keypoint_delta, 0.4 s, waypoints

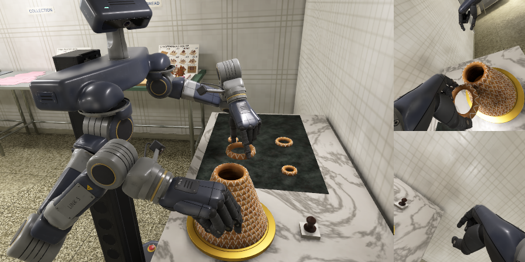R 34 375 360, 42 90 -9, 88 -43 -18, 12, tips 15 28 124, 15 67 126, 7 43 74, -10 40 66, -22 39 59. L 112 397 701, 0 100 0, -32 0 95, 55, tips 15 -1 125, 15 -99 126, 6 -43 68, -10 -41 61, -22 -40 55. Base. Camera 617, -2 43 90, 100 5 0

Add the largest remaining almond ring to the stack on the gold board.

R500500500504498499496502501t500500500i500500500m500499499r500500500l501501499 L469496425504499488494499514t500496500i500502501m500500500r500500500l500500500 B500500500
